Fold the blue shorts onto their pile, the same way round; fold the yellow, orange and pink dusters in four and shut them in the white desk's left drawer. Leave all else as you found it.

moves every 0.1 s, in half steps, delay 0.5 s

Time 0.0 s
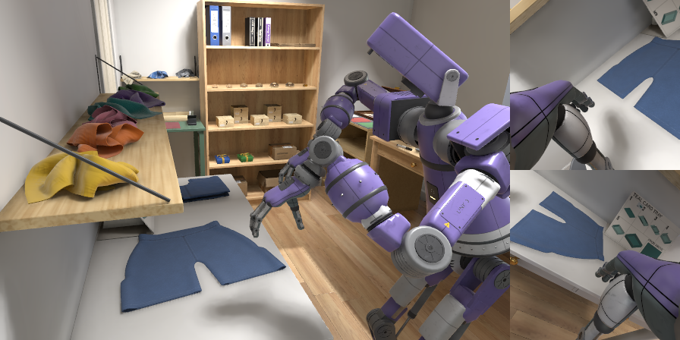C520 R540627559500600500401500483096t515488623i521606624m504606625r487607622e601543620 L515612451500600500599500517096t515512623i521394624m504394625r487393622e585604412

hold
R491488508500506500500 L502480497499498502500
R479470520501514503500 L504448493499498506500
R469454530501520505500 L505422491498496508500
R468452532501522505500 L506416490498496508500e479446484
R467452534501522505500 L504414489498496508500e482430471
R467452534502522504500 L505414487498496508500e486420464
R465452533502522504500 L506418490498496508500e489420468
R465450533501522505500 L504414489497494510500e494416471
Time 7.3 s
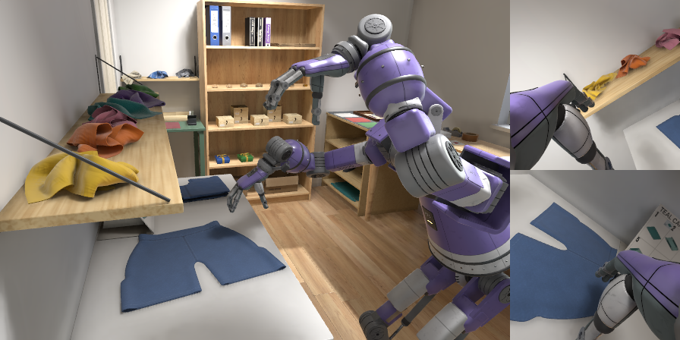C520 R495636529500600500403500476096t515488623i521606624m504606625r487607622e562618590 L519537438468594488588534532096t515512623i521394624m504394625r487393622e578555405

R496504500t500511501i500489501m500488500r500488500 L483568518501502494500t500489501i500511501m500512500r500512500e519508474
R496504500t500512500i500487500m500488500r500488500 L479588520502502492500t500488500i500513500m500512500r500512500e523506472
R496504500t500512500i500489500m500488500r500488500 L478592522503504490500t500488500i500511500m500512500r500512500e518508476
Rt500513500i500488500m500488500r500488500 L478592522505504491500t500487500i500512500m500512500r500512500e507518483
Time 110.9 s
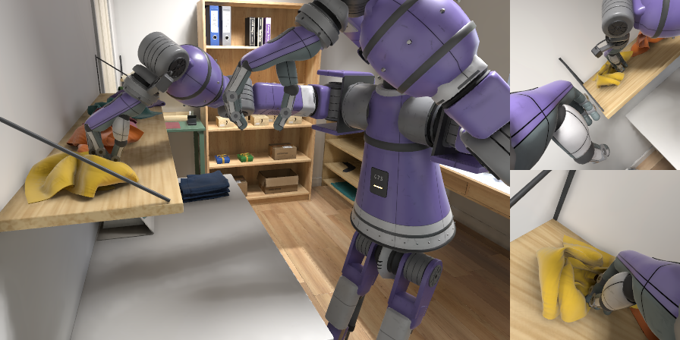C520 R433559409499600499403499475000t514548624i522550626m505548626r488547622e486537481 L501531384491600499599509509041t515481624i521426625m504426625r487425621e583532363

hold
Ri497478489
R500508500
hold
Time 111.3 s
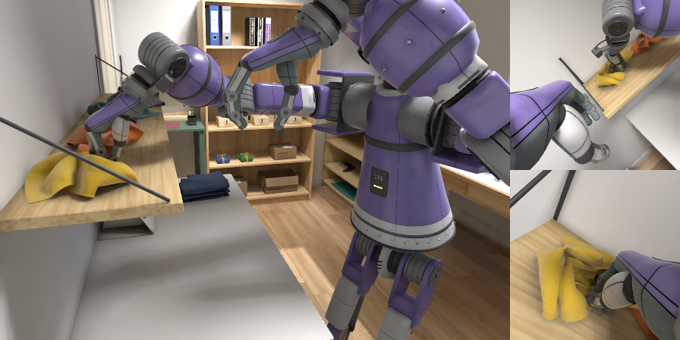C520 R433559409499600499403499475000t513549624i521549625m503547625r488547622e486537481 L501531384491600499599509509041t515481624i521426625m504426625r487425621e583532363

Rt507533482
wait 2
R502490501
R506478501
R506466501
R508466502501498498500
R508466502
R506466501t502497501i500499500m501501500r500502500
R504464500t502494501i499502500m501503500r500504500
R506468501i499501500
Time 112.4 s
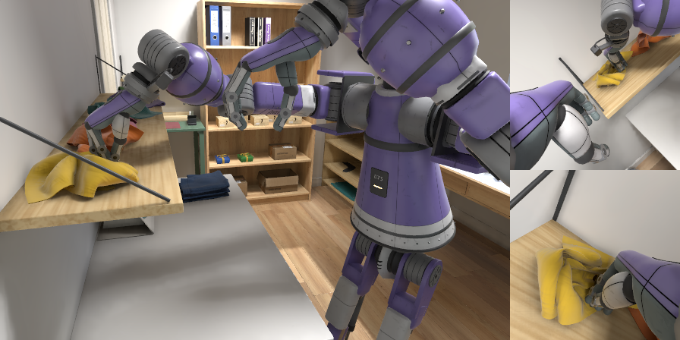C520 R434556409500600500403499475000t513549624i522549625m503547625r488547622e487535480 L501531384492600499599509509041t515481624i521426625m504426625r487425621e583532363

R504478500
Rt502509496i499492497m500498499
R500500500t502507496i500493497m500499499
Rt501501499i500497499m500501500
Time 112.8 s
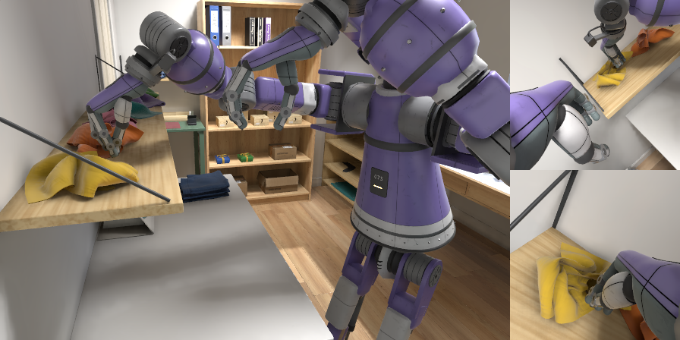C520 R435549410500600500403500474000t513547624i522551626m503548625r488548621e488531479 L501531384491600499599509509041t515481624i521426625m504426625r487425621e583532363

Rt501499500
Rt501500500i500498500m499501501
R499504497500508500500t500496500i500502500m499505501r500504500
R499508497499518502500t500485501i501510501m499511501r500508500
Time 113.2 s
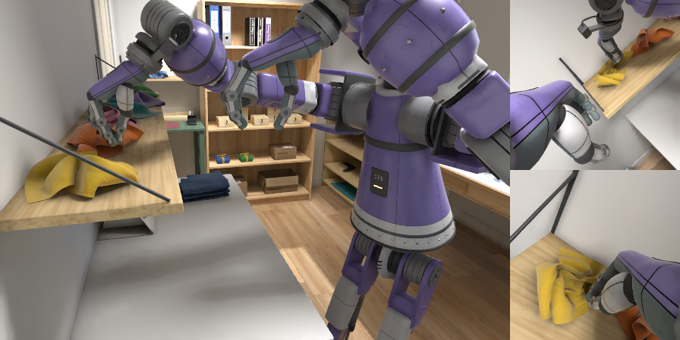C520 R436546410500600500403500474000t514546624i521552626m504549625r488551622e489529478 L501531384491600499599509509041t515481624i521426625m504426625r487425621e583532363

R498510496501524503500t500476501i500520501m499521502r500519501
R498512496500524504500t501479501i501521500m500513500r500514500
R500510496500524504500i499515498m501513500
R499512497501524503500i499506498m501506499r500506499
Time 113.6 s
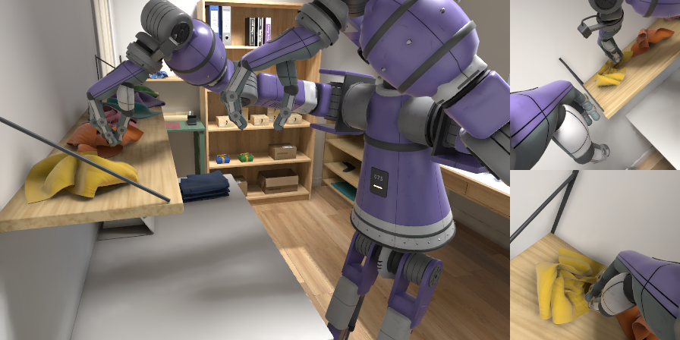C520 R436546410500600500403500476000t514545623i523552626m503550625r488552622e489529478 L501531384491600499599509509041t515481624i521426625m504426625r487425621e583532363

R499510497501526503500t500499500
R499510495500524504500
R499514497501516503500t500501500m501500500
R500520500t501501500i499499500m501499500
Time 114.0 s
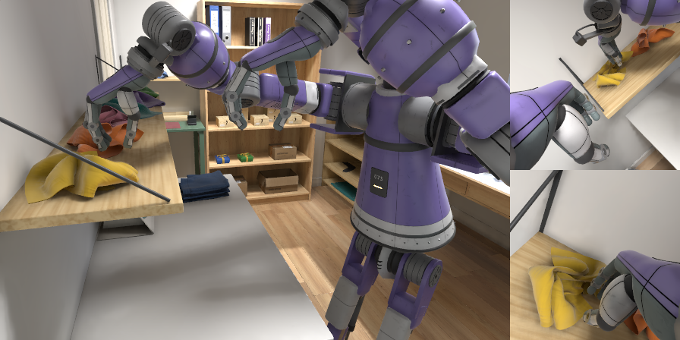C520 R436548409498600500400498492033t514522624i523571626m503568626r488568622e490529475 L501531384492600499599509509041t515481624i521426625m504426625r487425621e583532363

R500524500500502500500
R500526500
R500524500
R500522500
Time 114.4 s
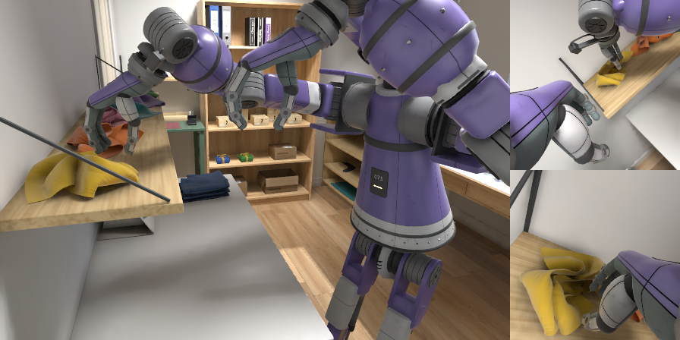C520 R435550408496600500400496508037t514521624i522573626m503573625r488572621e493529471 L501531384491600499599509509041t515481624i521426625m504426625r487425621e583532363

R500514500
hold
hold
R500500500
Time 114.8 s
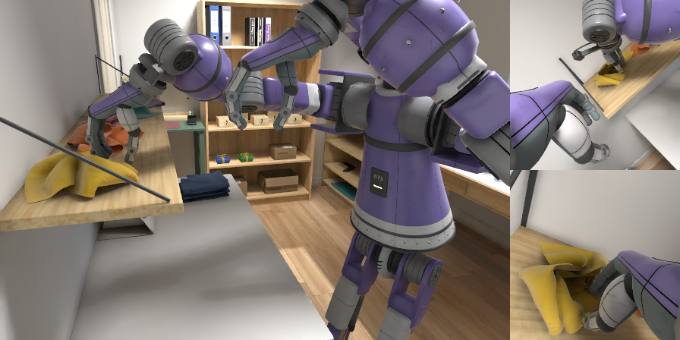C520 R435554408496600501401496509035t515521624i521572626m504572625r488572621e492531471 L501531384491600499599509509041t515481624i521426625m504426625r487425621e583532363

hold
R500504500
R500510500
R500512500
R500512500
R500512500
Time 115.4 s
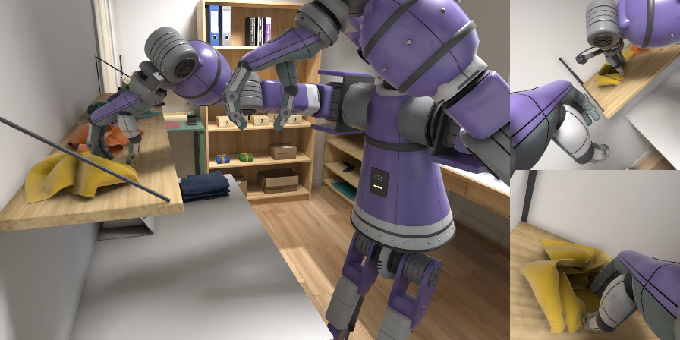C520 R435557408496600501401496509035t515521624i521572626m504572625r488572621e491534472 L501531384491600499599509509041t515481624i521426625m504426625r487425621e583532363

R500512500
R500500500
hold
hold
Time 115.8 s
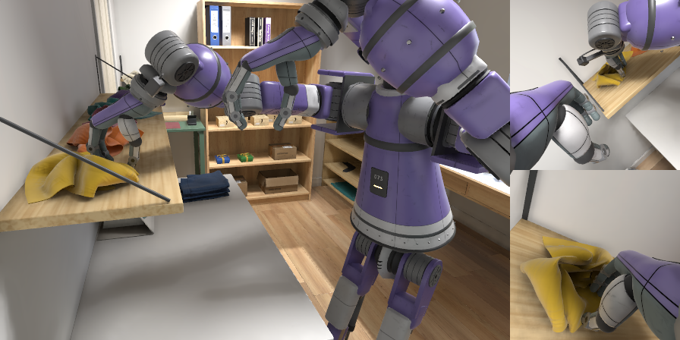C520 R435559408496600501401496509035t515522624i521572626m504572625r488572621e491535472 L501531384492600499599509509041t515481624i521426625m504426625r487425621e583532363

hold
hold
hold
hold
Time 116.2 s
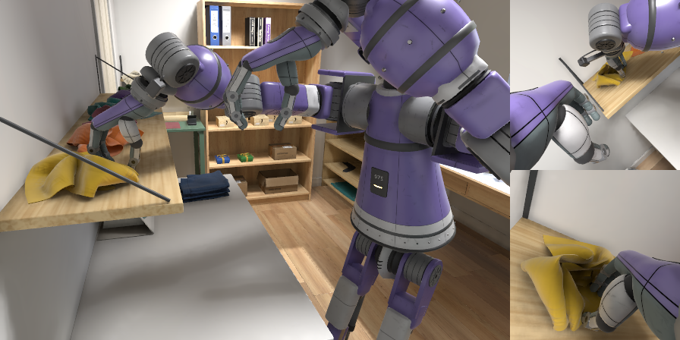C520 R436559408496600501401496509035t515522624i521572626m504572625r488572621e491535472 L501531384492600499599508509041t515481624i521426625m504426625r487425621e583532363

R497504501
R497506501
R499510502
R500510500
Rt500500501
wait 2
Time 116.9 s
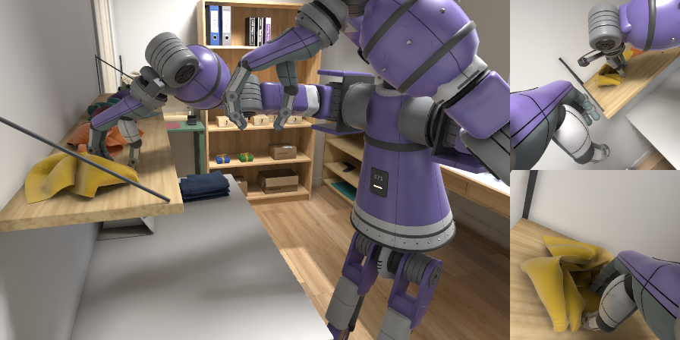C520 R435559408496600501401496509035t515522624i521572626m504572625r488572621e491535472 L501531384491600499599509509041t515481624i521426625m504426625r487425621e583532363

hold
hold
Rt500505500i500494500m500495500r500496500
R497508501
Rt500506500i500494500m500495500r500496500
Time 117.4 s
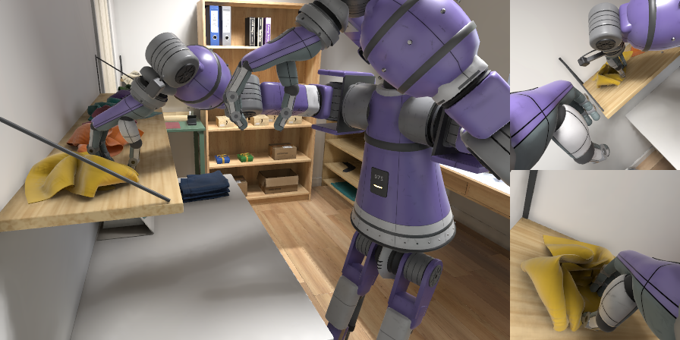C520 R436559408496600500400496509034t515522625i521572626m504572625r488572621e491535472 L501531384492600499599508509041t515481624i521426625m504426625r487425621e583532363

R496508500t500506500i500493500m500495500r500496500
Rt500506500i500494500m500495500r500496500
Rt500506500i500493500m500495500r500496500
Rt500506500i500493500m500494500r500496500
Rt500507500i500493500m500494500r500496500
Rt500507499i500493499m500494499r500496500
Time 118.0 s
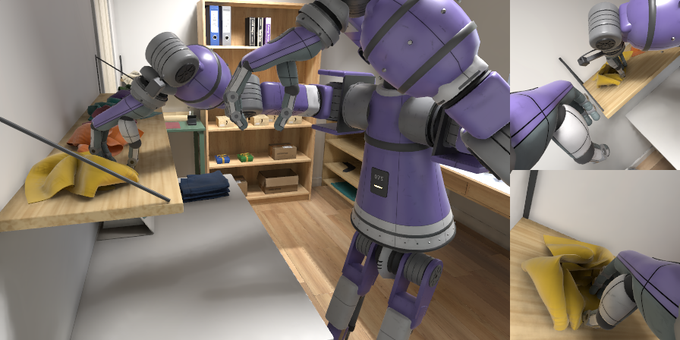C520 R436559408496600500400496509025t515526625i521565626m504567625r488568621e491535472 L501531384491600499599509509041t515481624i521426625m504426625r487425621e583532363

Rt501507499i500493499m500494500r500496500
Rt501507500i500494499m500495500r500496500
Ri500495499m500495500r500496500
R497508501t500505500m500494500r500496500
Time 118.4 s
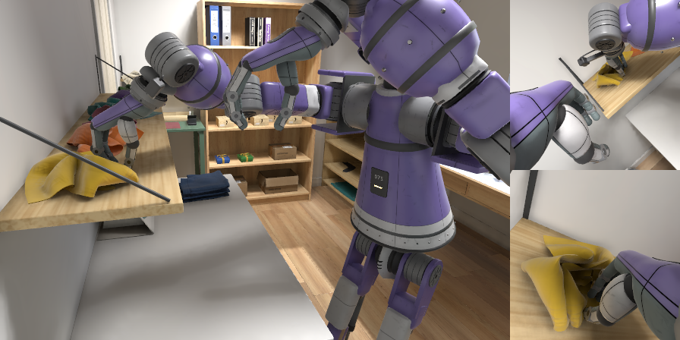C520 R436559408496600500400496509014t515530625i521558626m504561626r488564621e491535472 L501531384491600499599509509041t515481624i521426625m504426625r487425621e583532363

Rt500508499m500495500r500496500
R497510501m500496500r500496500
Rt501508499r500496500
Rt502514495i499492497m500496498r500493500
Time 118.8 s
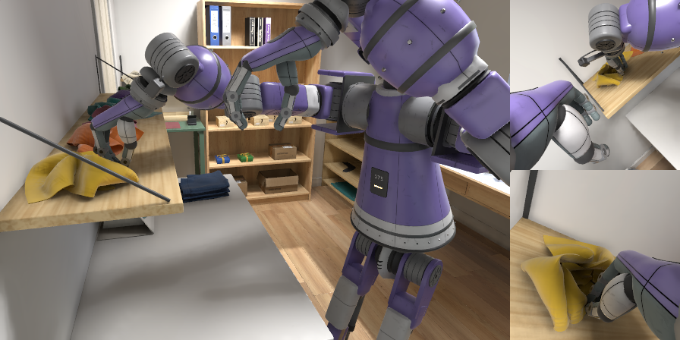C520 R435559408496600500401496509000t515538625i521550626m504553626r488558621e491535472 L501531384491600499599509509041t515481624i521426625m504426625r487425621e583532363

Rt504527487i498484493m501492495
Rt505539480i497476488m501488493
R497508501
Rt505535482i496478489
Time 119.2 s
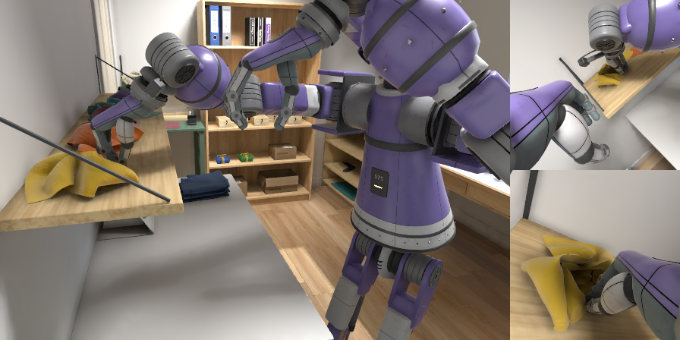C520 R436559408496600500401496509000t514540626i521550626m504548626r487554621e491535472 L501531384491600499599509509041t515481624i521426625m504426625r487425621e583532363

hold
R497508501
Ri496477488
R497510501
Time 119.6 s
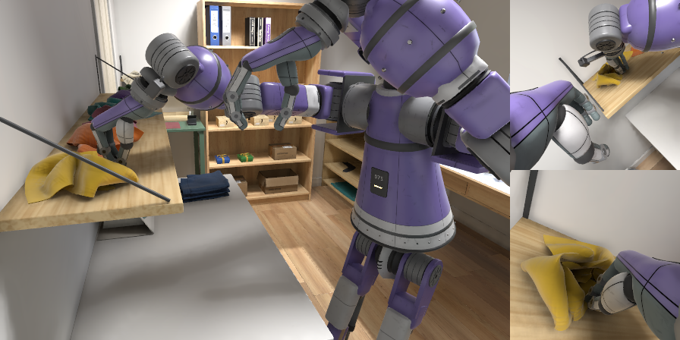C520 R435559408496600500401496509000t514546624i522549625m505547625r487547621e491536472 L501531384491600499599509509041t515481624i521426625m504426625r487425621e583532363

hold
hold
hold
hold
hold
hold
R498508499
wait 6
R500492500499496497500
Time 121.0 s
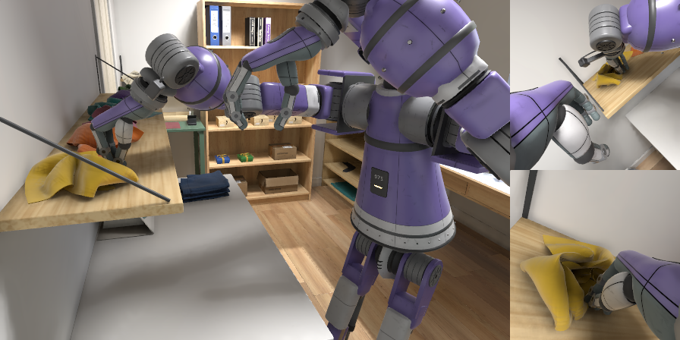C520 R435559408495600500401495509000t514547624i522550625m505547625r487547621e491536472 L501531384491600499599509509041t515481624i521426625m504426625r487425621e583532363

R500480500500494496500
R502470501500492496500
R503466502500492496500
R504464500500490496500
R503466499500492496500
R501482498499494497500t501496501i498501500m499503500r500504500
R500494500
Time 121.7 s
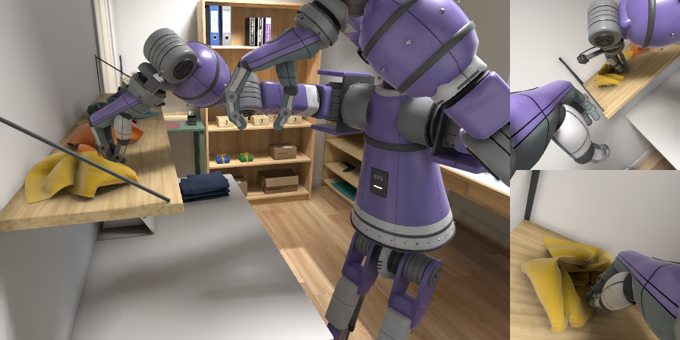C520 R435556408498600500400498506000t514547624i523550625m505547625r487547621e491533472 L501531384491600499599509509041t515481624i521426625m504426625r487425621e583532363

R499502502500500500500
Rt500502498i500496498
Rt501504498
Rt500501499i500497499
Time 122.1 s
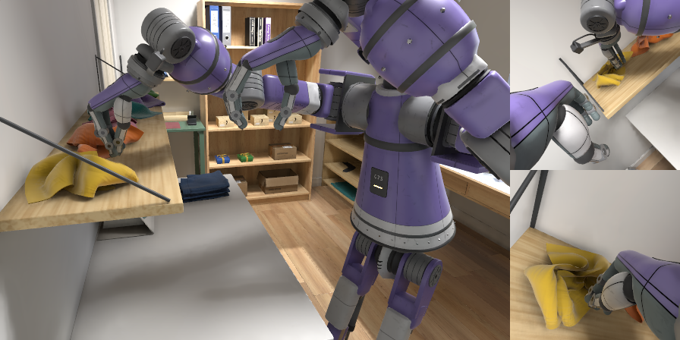C520 R436549408500600500400500500000t514547624i522551626m505548626r488548621e492529471 L501531384491600499599509509041t515481624i521426625m504426625r487425621e583532363

Rt500502499m499500500
hold
Rt500501499
Ri500497499m500501500
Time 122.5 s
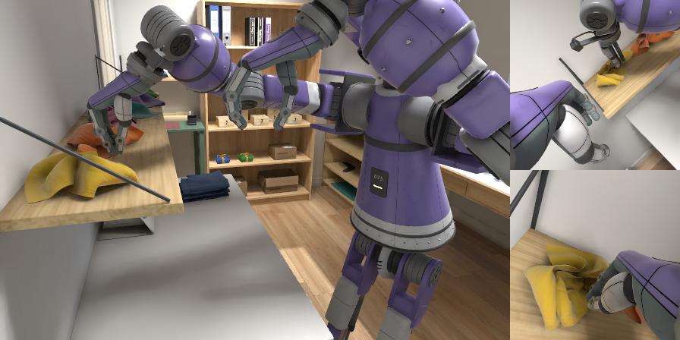C520 R436549409500600500400500500000t514545624i522552626m504550625r487551621e492529472 L501531384491600499599509509041t515481624i521426625m504426625r487425621e583532363

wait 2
R502500497500504500500t500501499i500499499m500502500r500501500
R503500490500508500500t500492501i500507501m499509502r500508501
R504500489500508500500t500480501i501517501m499515501r500518501
R505500487500508500500t500476501i501519501m500521501r500521501
R506500490500510500500t500482500i499517500r500515499
R506500490500510500500i499509499m501510500
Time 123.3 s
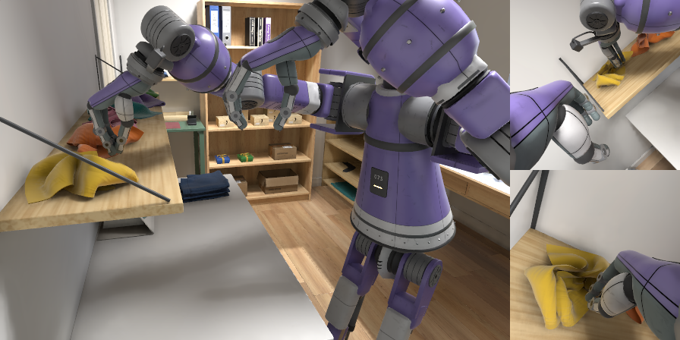C520 R436550409500600500400500500000t514544623i522552626m503550625r487551621e493529471 L501531384491600499599509509041t515481624i521426625m504426625r487425621e583532363

R503500490500508500500
R504500489502508501500t501499500i499500499r500501500
R505500487501510503500t501500500
R506500490499508502500t501501500
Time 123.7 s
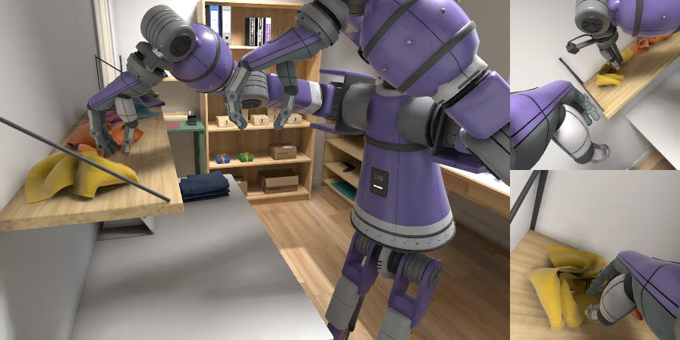C520 R437550406501600500400501506028t514525624i523568627m503567626r487570622e496527467 L501531384492600499599509509041t515481624i521426625m504426625r487425621e583532363

R503508495500506500500
R501518498
R500524500500500500500e484512512
R499524502e478514517
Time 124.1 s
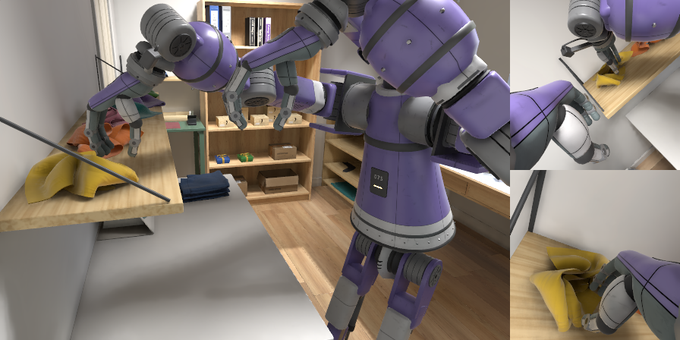C520 R438550405501600500401501512040t514519624i522574626m503573626r487573621e500526463 L501531384492600499599509509041t515481624i521426625m504426625r487425621e583532363

R499522502e483514513
R500522500
R501514498
hold
